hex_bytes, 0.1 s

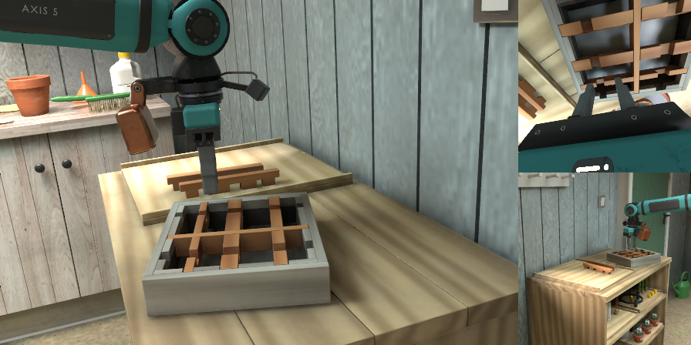R -92 239 740, 0 100 -1, 7 -1 -100, 37. Camera 348, -2 30 95, 100 8 0

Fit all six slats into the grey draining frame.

8166D97E97FA8007C3A60
